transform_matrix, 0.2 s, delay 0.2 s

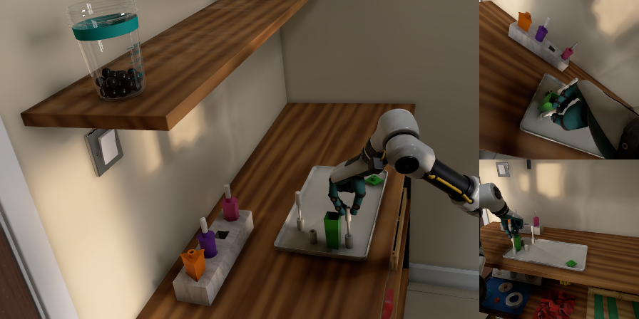R 411 -319 111, 0 0 -100, 97 -24 0, 6, tips 15 36 125, 24 58 126, 6 56 126, -9 40 66, -21 39 59. Base. Camera 330 637 758, 28 -84 -46, -96 -25 -14
matrix: 0.236 0.972 -0.002 0.411 0.972 -0.236 -0.002 -0.319 -0.003 -0.002 -1.000 0.111; gripper: 0.006; thumb: 0.015 0.036 0.125; index: 0.024 0.058 0.126; middle: 0.006 0.056 0.126; ring: -0.009 0.040 0.066; little: -0.021 0.039 0.059
base: 0.000 0.000 0.000

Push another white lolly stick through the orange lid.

matrix: 0.236 0.972 -0.002 0.411 0.972 -0.236 -0.002 -0.319 -0.002 -0.002 -1.000 0.149; gripper: 0.002; thumb: 0.015 0.039 0.124; index: 0.024 0.056 0.125; middle: 0.006 0.056 0.125; ring: -0.010 0.041 0.064; little: -0.021 0.039 0.058
